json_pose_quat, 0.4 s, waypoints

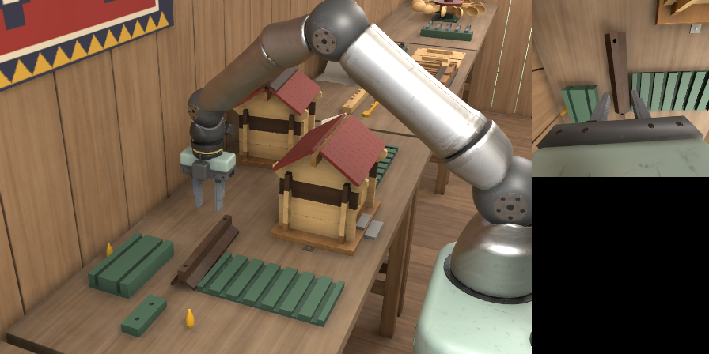R 635 -82 141, 1 0 -100, -100 -5 -1, 37. Base. Camera 73 950 787, 34 -83 -45, -92 -39 1
{"arm": {"position": [0.635, -0.082, 0.141], "rotation": [0.005, -0.724, 0.690, -0.004], "gripper": 0.037}, "base": [0.000, 0.000, 0.000]}

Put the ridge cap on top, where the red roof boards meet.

{"arm": {"position": [0.640, -0.076, 0.038], "rotation": [0.001, -0.724, 0.690, 0.001]}}
